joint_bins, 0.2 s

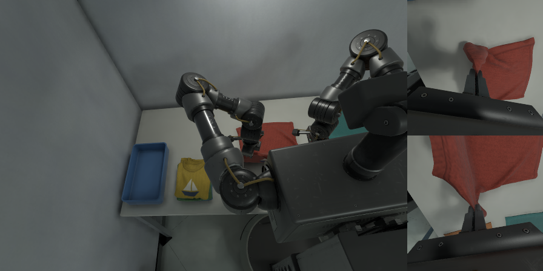R joints 99 3 -121 137 -66 -18 -43, 329 -110 149, 8 -2 -100, 99 -15 8, 2. L joints 96 17 -119 135 -68 -18 86, 366 155 148, 8 -1 -100, 88 -47 7, 4. Torso joints 798. Base. Camera -120 300 1074, 56 4 -83, -13 -98 -14

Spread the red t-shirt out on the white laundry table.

96 102 105 122 117 89 157 0 97 115 108 128 122 82 164 12 130 128 128 128
